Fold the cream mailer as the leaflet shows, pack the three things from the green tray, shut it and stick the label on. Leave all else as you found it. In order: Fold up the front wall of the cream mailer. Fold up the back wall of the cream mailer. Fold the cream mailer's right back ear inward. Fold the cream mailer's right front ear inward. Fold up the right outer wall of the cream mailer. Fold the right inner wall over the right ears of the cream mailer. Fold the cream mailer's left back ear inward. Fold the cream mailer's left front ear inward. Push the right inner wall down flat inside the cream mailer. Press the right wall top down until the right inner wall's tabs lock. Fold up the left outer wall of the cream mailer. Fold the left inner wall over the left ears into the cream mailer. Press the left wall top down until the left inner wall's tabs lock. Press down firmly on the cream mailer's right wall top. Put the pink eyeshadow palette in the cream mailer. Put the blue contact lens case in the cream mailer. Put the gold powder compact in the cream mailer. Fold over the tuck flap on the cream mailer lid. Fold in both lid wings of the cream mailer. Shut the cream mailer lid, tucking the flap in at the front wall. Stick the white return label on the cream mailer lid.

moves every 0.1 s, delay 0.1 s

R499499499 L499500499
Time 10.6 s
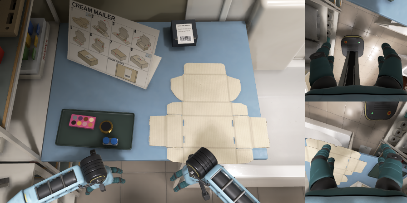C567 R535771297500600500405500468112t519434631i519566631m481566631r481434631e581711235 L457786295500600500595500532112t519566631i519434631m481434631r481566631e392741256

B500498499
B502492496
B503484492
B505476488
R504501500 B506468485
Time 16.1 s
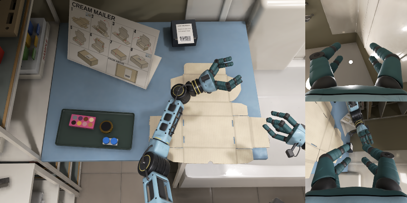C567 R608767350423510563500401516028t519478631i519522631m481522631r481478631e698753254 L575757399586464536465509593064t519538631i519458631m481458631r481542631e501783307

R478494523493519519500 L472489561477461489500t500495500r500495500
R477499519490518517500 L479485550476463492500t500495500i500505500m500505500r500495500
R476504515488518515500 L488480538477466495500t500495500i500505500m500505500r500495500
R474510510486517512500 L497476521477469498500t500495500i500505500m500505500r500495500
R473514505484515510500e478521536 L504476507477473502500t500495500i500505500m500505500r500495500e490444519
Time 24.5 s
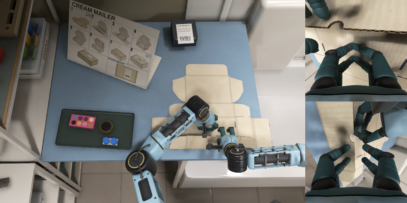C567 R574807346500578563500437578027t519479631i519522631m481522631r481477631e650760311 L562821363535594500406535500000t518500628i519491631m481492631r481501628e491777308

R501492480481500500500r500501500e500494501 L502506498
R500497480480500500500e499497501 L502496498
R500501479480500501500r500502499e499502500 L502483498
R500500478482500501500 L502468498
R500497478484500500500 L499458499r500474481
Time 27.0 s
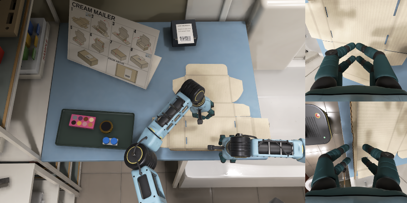C567 R574806333500597524500476597029t519477631i519522631m481522631r481478631e650760311 L555802370534594500406534500000t518506630i519491631m481492631r481507630e490767311

R501487482516500500500 L502496509493477498500t500514500e505494503
R501481482 L503495510492472497500m500493500
R506480494501504503500 L504497507492471497500t500501500i500498500m500498500
R514482512492512509500 L506500502492470497500
R523486526485519514500 L509503497492470497500
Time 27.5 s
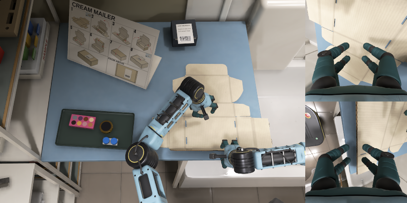C567 R575800328499592538502462592029t519477631i519522631m481522631r481478631e651757311 L556801374537593502412536467031t518524631i519477632m481477631r481523631e492766312

R527488532483522517500 L511504494492471497500t500499500i500501500r500499500
R530490533482523518500 L512505493492471497500
R530492532482524518500 L511505492491471497500
R532496531482524518500 L511505492491470497500
R533501528483524518500 L511505492491471497500
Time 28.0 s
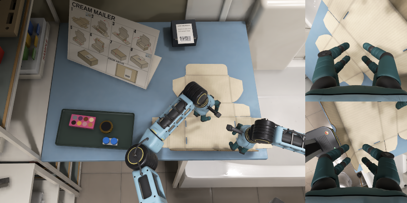C567 R585795340485598516538491592029t519477631i519522631m481522631r481478631e663760305 L560803372539592508438532428029t518523631i519477632m481477631r481523631e491770310

R535505527483523518500e522507483 L511505492491471497500
R536507526483523518500e519507484 L511504492491471497500
R537507525483524518500 L511504493492470498500
R537508525483524518500 L511505493492470498500
R537508525483524518500 L511505493492471497500
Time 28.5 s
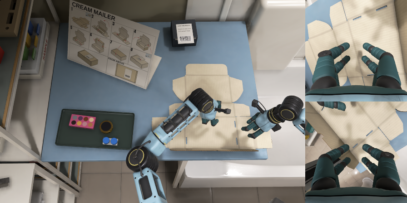C567 R600797353460592498565529570029t519477631i519522631m481522631r481478631e672764298 L565805370538592513478522405029t518523631i519477632m481477631r481522631e492773309

R536508525483523518500 L511505492491471497500
R533510523482523518500 L510504492491471497500e506504500
R530514520482523518500 L510504492491470497500e507503501
R522522514482524517500 L510505493492470497500
R513532507483524517500 L511505493492470497500
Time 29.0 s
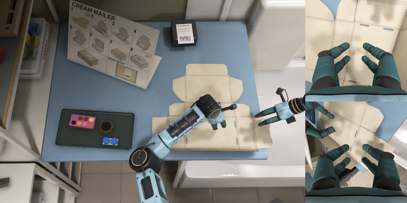C567 R615801364435576493570564531029t519477631i519522631m481522631r481478631e674768295 L570807367535592517523509403029t518523631i519477631m481477631r481522631e494775309

R505531502486519514500 L509504494493476498500
R502520499492512508500 L505502495496486499500
R500508499497505503500
hold
R498499499
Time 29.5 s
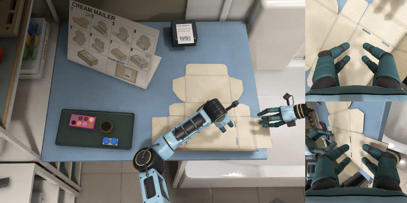C567 R619811366421562498562579501029t519477631i519522631m481522631r481478631e675775291 L574809365532593520552500415029t518523631i519477631m481477631r481522631e497777309

hold
hold
hold
R498498498 L498499499
hold
hold
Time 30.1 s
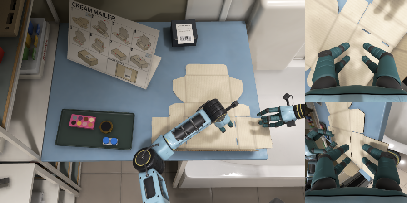C567 R618811366421562498562579501029t519477631i519522631m481522631r481478631e675775291 L574809365532593520552500414029t518523631i519477631m481477631r481522631e497777309

L499499499
R499499499
hold
B501500500
B508504498
B520511496
L498501502 B531517494
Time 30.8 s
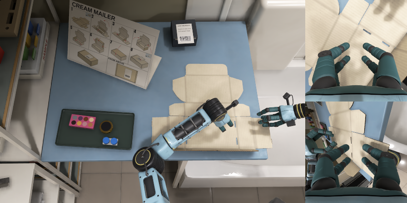C567 R618810367421562499562579501029t519477631i519522631m481522631r481478631e674775292 L573808366532593520551501414029t518523631i519477631m481477631r481522631e496777311

B535519494
B531516494
B521511496
hold
hold
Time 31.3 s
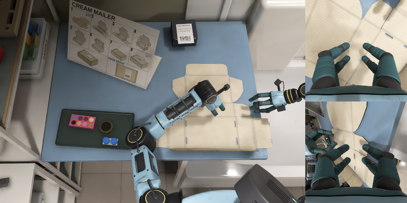C567 R612811384421562500562579500029t519477631i519522631m481522631r481478631e668775306 L567810384533593518550500413029t518523631i519477632m481477631r481522631e490777328

hold
hold
hold
hold
hold
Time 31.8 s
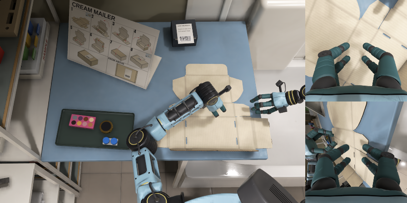C567 R613811382421562500562579500029t519477631i519522631m481522631r481478631e668775306 L568809382532593519550500413029t518523631i519477631m481477631r481522631e490777328

hold
hold
hold
hold
R498509500 L499515500
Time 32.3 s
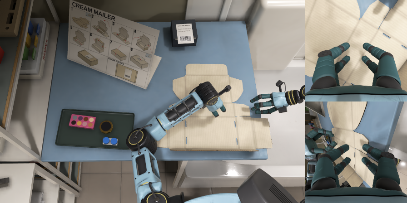C567 R613811382421562500562579500029t519477631i519522631m481522631r481478631e668775306 L568809382532593519550500413029t518523631i519477632m481477631r481522631e490777328

R497517500 L499528501
R496519500 L499530501
R497514500 L498522500
R497510499 L499515499500500499500
R497508499 L499512498
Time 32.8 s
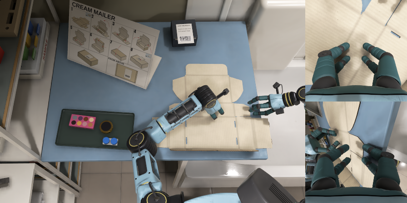C567 R612817383421562500562579500029t519477631i519522631m481522631r481478631e666777307 L568818383532593519550500413029t518523631i519477631m481477631r481522631e490781326

R494506499 L499512499m500501500
R491504501
R489503501i500502500m500502500 Lr500502501
R489502501 Lm500503501r500503501
R492502501m500504500 Lm500504501
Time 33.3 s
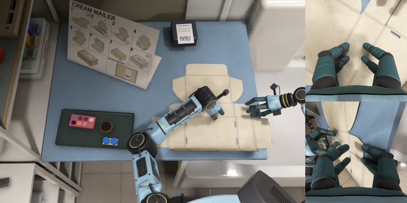C567 R609818382421562500562579500026t519477631i519520630m481520630r481478631e665778307 L568818383532593519550501413029t518523631i519477632m481476630r481521630e491781326

R492501501i500504501m500504501 Lr500503502
R493498501500500503500i500504501m500504501 Lm500504501
R494494501500500505500i500504501
R495492501500500507500i500503501m500503501 Lm500505501
R495491501500500508500m500500501 Lr500504502
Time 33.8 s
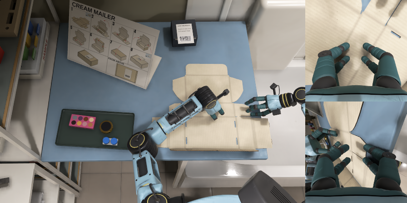C567 R609817382420561500561580500031t519477631i519525631m481525631r481478631e664778307 L568818383532593519550501413029t518523631i519477631m481476631r481521630e491781326

R495490500500500507500i500498500
R494489500500500506500i500495500m500495500 Lm500505501
R492487500i500493500m500493500
R489485500i500492499m500491499
R485482501i500490499m500490499
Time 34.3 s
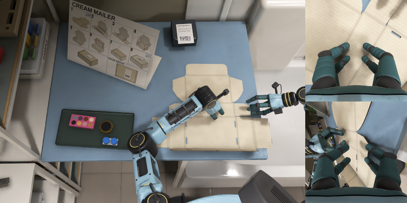C567 R608812382416554500554584499035t519477631i519529632m481529632r481478631e665779307 L568818383532593519550501413029t518523631i519477631m481477631r481522631e490781326

R480481501i500490498m500489499 Lr500503503
R476483501i500491499m500490499
R477486501500499501500
R492493503499498495500m500500501 Lm500506500r500505502
R510500506497496490500i500504501m500504502
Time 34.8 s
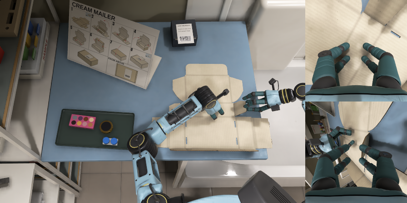C567 R602804382416554500554584500021t519477631i519515629m481515629r481478631e664777308 L568818383532593519550501413029t518523631i519477631m481477632r481522632e490781326

R521509506496495491500i500506502m500505502 Lm500506499
R524516504496494497500i500506501m500505501 Lm500505499
R523521502496495502500m500504500
R519523501496495506500m500503500
R507522501496494507500 Lr500504501
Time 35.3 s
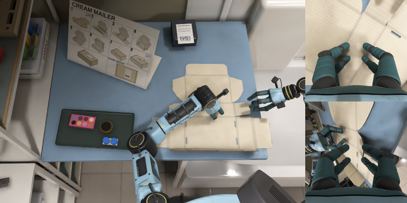C567 R611810384420559490559580500028t519477631i519522631m481521631r481478631e660774313 L568818383532593519550500413029t518523631i519477631m481477631r481523631e491781326

R495519501496493507500 Lm500505499
R491512501497494504500
L499512498
R497501500499499500500
Lr500503502
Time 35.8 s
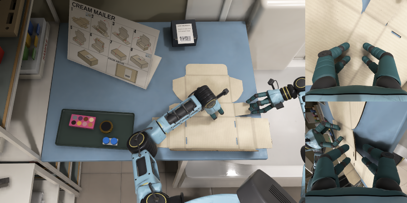C567 R610816384417552481553585500029t519477631i519522631m481522631r481478631e650774319 L568818383533593519550500413029t518523631i519477631m481478631r481523631e491781326

hold
R498501500t500504500i500495500m500495500r500504500
R494502500
R489503500t500504500i500495500m500495500r500504500 Lm500506500
R486503500t500504500i500495500m500495500r500504500
R486503500t500504500i500495500m500495500r500504500
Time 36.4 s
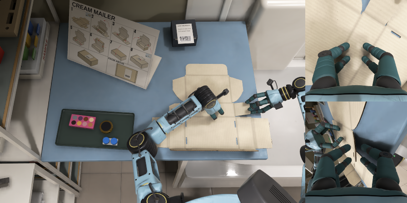C567 R609817384417552481553585500021t519481631i519518631m481518631r481481631e649775320 L568818383532593519550500413029t518523631i519477631m481477631r481522631e491781326

R489502500t500504500i500495500m500495500r500504500
R492501500t500504500i500495500m500495500r500504500 L499510498r500504503
R495500500t500504500i500495500m500495500r500504500 L498498497499500500500
Rt500504500i500495500m500495500r500504500 L496486493
R498498499t500504500i500495500m500494500r500504500 L488475479499500502500r500505502
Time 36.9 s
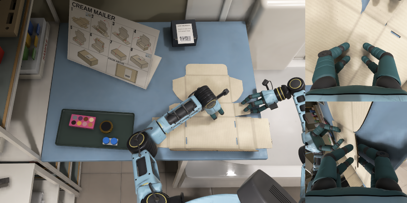C567 R604818384417552481553585500008t519487631i519511631m481511631r481487631e649776319 L568818383532593518550500413029t518523631i519477631m481479631r481522631e491781326

Rt500504500i500495500m500494500r500504500 L481468462498500504500m500498500r500501499
Rt500504500i500496500r500504500 L474470449497500506500m500496500r500498498e472493495
R498498497502500500500t500499500i500499500m500500499r500505500 L470472444496500507500m500495500r500497498
R499498497508500500500t500508497i500487494m500486493r500512495 L466474444495500508500m500497500
R499496495515499501500t500516491i500475484m500474484r500523486e523505483 L463476446495500508500
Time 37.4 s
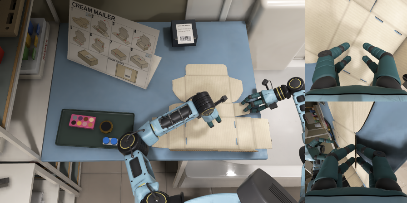C567 R604817384417552481553585500001t519490631i519507632m481507632r481491631e650776319 L560807367527595516550501413029t518523631i519477631m481479631r481524632e481779324

R500494492523498502500t500522487i500466475m500466476r500532477 L458478449495500508500e465481491
R500493489528497502500t500520488i500467476m500468477 L453480451495500508500e459468489
R501493488531497504500t500519489 L450481452494500509500e454462485
R501494488533496505500i500468477r500531480 L448481453494500509500e458465480
R502497488534495506500t500518490m500469478 L448481454494500508500e460470474
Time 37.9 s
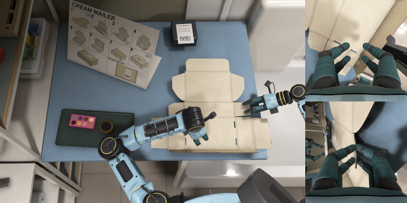C567 R604815382416554494551582525000t519494629i519506631m481504631r481492630e662780308 L544798347517598511550501413029t518523631i519477631m481478631r481523631e464770319

R502499488536494507500 L452482456494500508500e464471472
R502500489537492508500 L466488469e475478478
R502501490538490509500 L483493484e488487489
R503502492538488509500
R503504493538487508500t500516491i500466475r500531479
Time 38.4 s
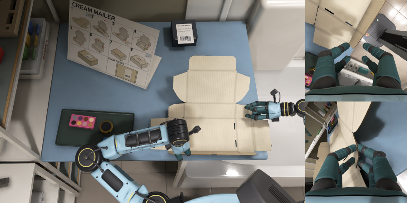C567 R605813378409540513536559572000t519495629i519507632m481504631r481491631e669786296 L524791328507600505550500413029t518523631i519477631m481478631r481523631e450759308

R503504494538485507500
R502504494538483506500
R501502495538482505500 L499500498
R500502496538481503500
R500501497538481501500
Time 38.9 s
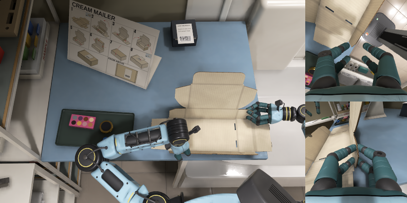C567 R606814375403522509512512599000t519495629i519507632m481504631r481491631e664792294 L524791328507600504550500413029t518523631i519477631m481478631r481523631e450758308

R500500496538482499500
R499499496538484497500
R499500495537485496500
R499500494537486495500e500495505
R499501495537487494500
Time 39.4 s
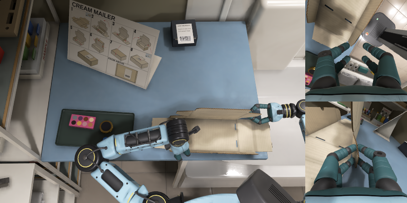C567 R606814373402521495486457589000t519495629i519507631m481504631r481491631e659793300 L524791328507600504550500413029t518523631i519477631m481478631r481523631e450758308

R499502495537489493500t499515492m500469477
R499501494535490493500
R499500493533491494500r500533477
R498500493530492494500r500532479
R498500494526493495500m500471478
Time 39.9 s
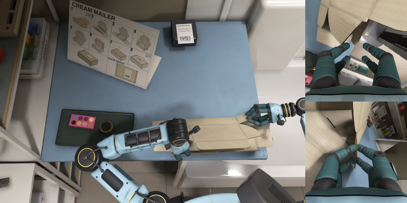C567 R605814371406532492468420551000t518495629i519507631m481503630r481490631e661792299 L524791328507600503550500413029t518523631i519478631m481478631r481523631e450758308

R498501495521494496500t500514492m500473479 L500500500i500499500
R498502496514496498500i500464475m500475481r500536477 Li500498500
R498502498506499499500t500512493m500478483r500538475
R498502500493502501500m500480485 Li500497500
R498501502479505504500t500511494i500461474 Li500496500
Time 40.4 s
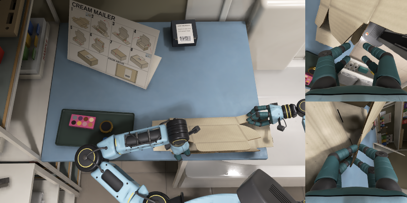C567 R606814370408538495462412529000t519497628i519511632m481498628r481485633e663792296 L524791328506600504550500413027t518523631i519480631m481478631r481523631e450758308

R499501505467509506500
R500500506460512507500t500513493i500464475 Li500497500
R500500506455514507500t499515492i500464474m500477484e494497509
R500501506453515507500i500465474m500476483 Li500500501
R501500505453517506500 Li500501500
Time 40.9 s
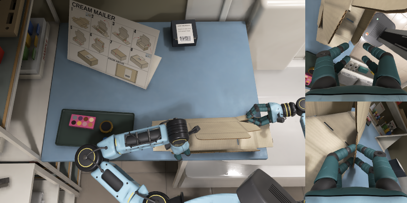C567 R606815372404528492475435572000t519494630i519507631m481501629r481488632e660792300 L524791329507600504550500413031t518523631i519476631m481478631r481523631e450758308

R501500504453518504500t500516491r500537474 Li500502500
R501500503455518503500
R501500502458518502500
R500499501464516501500i500466475m500476484r500535475
R500499500472514500500e512497489
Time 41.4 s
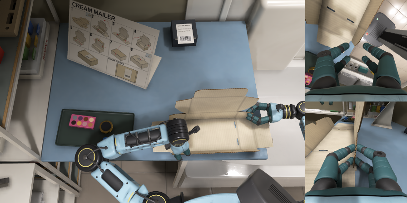C567 R606815375402520502501498600000t519493630i519506631m481502629r481489631e661793298 L524791328507600503550500413029t518523631i519477631m481478631r481523631e450758308

R499499500483509500500
hold
R500499499r500536474
hold
hold
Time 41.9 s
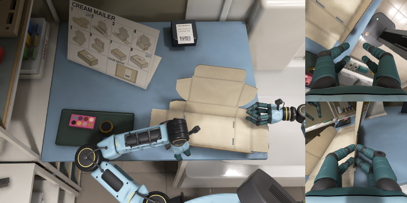C567 R606815375403522509514524596000t519493630i519506631m481502629r481489631e665792295 L524791329507600503550500413029t518523631i519477631m481478631r481523631e450758308

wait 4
Rt500509496i500481489m500487493r500520489 L504501501500504501500
Rt500499500i500499500m500501500r500501500 L508501503500507501500
Rt500498500i500502500m500502500r500498500 L512502505500510501500
R502499498500500499500t500496500i500504500m500504500r500496500 L512502506501510501500
R506495494502502494500t500489500i500512499m500514500r500491499 L512502506501510501500
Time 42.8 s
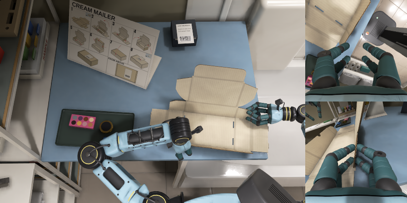C567 R606815375403521509514524596001t519491630i519508632m481504630r481487632e665792295 L526791330506600503544500410029t518523631i519477631m481478631r481523631e452759311

R511490490503504487500t500489501i500513499m500516501r500491499 L512502505501510501500e512498512
R515484488502502479500t500493501i500509500m500512501r500496500 L512502505501510501500e510495511
R517480490500499473500i500503500 L512502505501510501500e511494511
R518478493499496469500r500501500 L512502506501510501500e512497511
R517477496499496467500 L511503506500510501500
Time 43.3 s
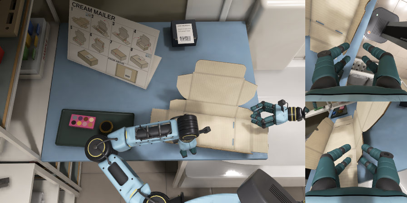C567 R611810372410542512521518596023t519481631i519520631m481519631r481479631e673785290 L532793333504600503529502404029t518523631i519477631m481478631r481523631e457758317

R517476495504496467500 L511503506500510501500
R516476493510497468500 L511503505501510501500
R516477492515496469500 L512502505501510501500
R514479495518495472500 L512502505501510501500e512494509
R510490505519489477500 L512502506501510501500e510493508
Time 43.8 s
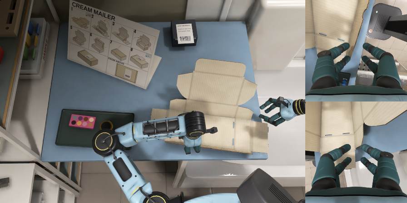C567 R619801370440579514520498598023t519480631i519520631m481519631r481480631e679772292 L537794336502600503514502401029t518523631i519477631m481478631r481523631e463759321

R505502516520482483500 L512502506501510501500e510491508
R501511525520476488500 L512502506500510500500
R499516529520473490500 L511502506500510500500
R499517530520472491500 L511502506500510501500
R497518529520472490500 L511503505501509501500
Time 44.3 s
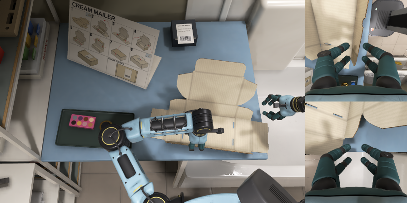C567 R622802378456586527490465593023t519480631i519520631m481519631r481480631e678771295 L543795339501600503499503400029t518523631i519477631m481478631r481523631e468756325

R489519523520472491500 L509505502502508501500
R480520516520472491500 L506509499502506500500
R473520510521472491500 L502513496503503499500
R471519506519474491500 L500515493503501499500
R479513503513482494500 L499511494
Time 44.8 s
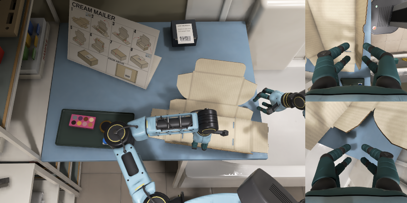C567 R617811388454583533448445565023t519480631i519520631m481519631r481480631e672776300 L547798340501600505488505401029t518523631i519477631m481478631r481523631e472757327

R490506501507491497500
R497501499
hold
hold
L496513492t500495500i500505500m500505500r500495500
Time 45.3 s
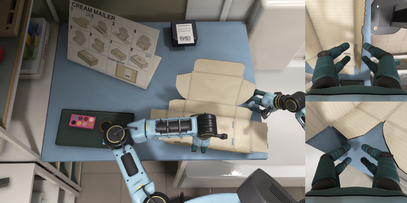C567 R612814389453581535435441549023t519480631i519520631m481519631r481480631e671778300 L547801339501600507488507401029t518523631i519477631m481478631r481523631e471758326

L494526486
L495532490t500495500r500495500
L497528499t500495500i500505500m500505500r500495500
L500520505t500495500m500505500r500495500
L500513504t500495500i500504500r500495500
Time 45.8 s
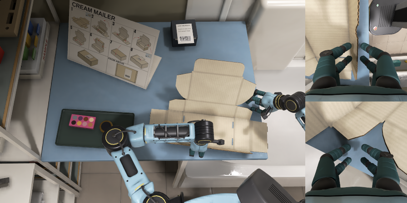C567 R611814389453581536436441549023t519480631i519520631m481519631r481480631e671778300 L545811336501600507488507401018t518517631i519482631m481483631r481517631e469763324

L500506502t500495500i500504500m500505500r500495500
Lt500495500i500504500m500505500r500495500
Lt500495500i500504500r500495500
Lt500495500i500504500m500505500r500495500
Lt500495500i500504500m500505500r500495500
